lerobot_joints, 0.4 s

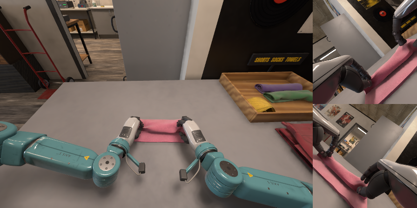R joints 41 45 -71 135 -31 -69 81, 482 -100 867, 63 19 -75, 75 12 65, 20, tips 15 29 124, 21 64 126, 4 65 125. L joints 81 36 -112 128 -25 -84 108, 503 68 858, 63 -20 -75, -75 11 -66, 0, tips 16 -36 124, 21 -50 125, 6 -48 124. Torso joints 226. Base. Head 0 43. Camera 185 0 1285, 73 0 -68, 0 -100 0
{"right_j1.pos": 41.4, "right_j2.pos": 45.1, "right_j3.pos": -71.2, "right_j4.pos": 135.4, "right_j5.pos": -31.0, "right_j6.pos": -68.8, "right_j7.pos": 80.5, "right_grip.pos": 21, "right_thumb_x.pos": 15.0, "right_thumb_y.pos": 29.1, "right_thumb_z.pos": 124.4, "right_index_x.pos": 20.8, "right_index_y.pos": 64.3, "right_index_z.pos": 125.7, "right_middle_x.pos": 4.3, "right_middle_y.pos": 64.5, "right_middle_z.pos": 124.9, "left_j1.pos": 80.8, "left_j2.pos": 36.4, "left_j3.pos": -112.3, "left_j4.pos": 128.4, "left_j5.pos": -25.1, "left_j6.pos": -84.0, "left_j7.pos": 108.2, "left_grip.pos": 0, "left_thumb_x.pos": 16.1, "left_thumb_y.pos": -36.1, "left_thumb_z.pos": 123.9, "left_index_x.pos": 21.4, "left_index_y.pos": -49.7, "left_index_z.pos": 125.5, "left_middle_x.pos": 5.9, "left_middle_y.pos": -48.0, "left_middle_z.pos": 124.0, "t1.pos": 226.0, "forward.pos": 0.0, "left.pos": 0.0, "turn_left.pos": 0.0, "pan.pos": 0.0, "tilt.pos": 42.9}

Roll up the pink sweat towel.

{"right_j1.pos": 43.3, "right_j2.pos": 45.0, "right_j3.pos": -69.5, "right_j4.pos": 140.3, "right_j5.pos": -21.7, "right_j6.pos": -74.2, "right_j7.pos": 76.5, "right_grip.pos": 21, "right_thumb_x.pos": 14.9, "right_thumb_y.pos": 29.3, "right_thumb_z.pos": 124.4, "right_index_x.pos": 20.9, "right_index_y.pos": 64.2, "right_index_z.pos": 125.7, "right_middle_x.pos": 4.0, "right_middle_y.pos": 64.8, "right_middle_z.pos": 124.7, "left_j1.pos": 80.8, "left_j2.pos": 36.4, "left_j3.pos": -112.3, "left_j4.pos": 128.4, "left_j5.pos": -25.1, "left_j6.pos": -84.1, "left_j7.pos": 108.2, "left_grip.pos": 0, "left_thumb_x.pos": 19.0, "left_thumb_y.pos": -67.2, "left_thumb_z.pos": 109.7, "left_index_x.pos": 18.4, "left_index_y.pos": -26.3, "left_index_z.pos": 113.3, "left_middle_x.pos": 4.8, "left_middle_y.pos": -40.6, "left_middle_z.pos": 119.8, "t1.pos": 225.9, "forward.pos": 0.0, "left.pos": 0.0, "turn_left.pos": 0.0, "pan.pos": 0.0, "tilt.pos": 42.9}
